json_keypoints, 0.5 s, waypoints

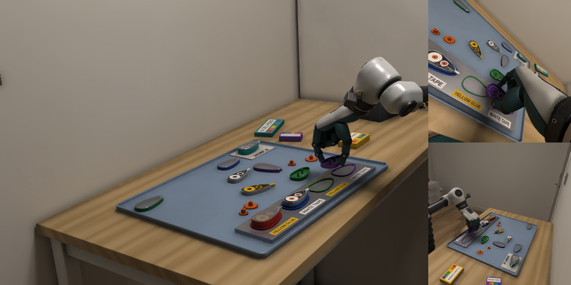R 274 -385 66, 1 1 -100, 35 -94 -1, 21, tips 15 23 124, 15 73 125, 7 45 64, -10 41 58, -21 42 52. Base. Camera 1162 562 546, -49 -81 -31, -84 54 -8
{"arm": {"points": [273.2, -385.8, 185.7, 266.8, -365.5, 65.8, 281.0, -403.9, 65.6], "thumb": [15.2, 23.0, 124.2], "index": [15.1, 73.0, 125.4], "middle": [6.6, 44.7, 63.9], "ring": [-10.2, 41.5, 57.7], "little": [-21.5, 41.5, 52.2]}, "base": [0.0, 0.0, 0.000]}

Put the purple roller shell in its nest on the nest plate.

{"arm": {"points": [281.0, -384.0, 184.3, 276.5, -371.2, 64.4, 285.3, -395.1, 64.2], "thumb": [15.9, 29.8, 123.1], "index": [15.5, 66.8, 124.5], "middle": [6.6, 44.8, 63.9], "ring": [-9.6, 41.0, 58.3], "little": [-20.9, 41.5, 52.1]}, "base": [-35.4, -1.0, -0.046]}
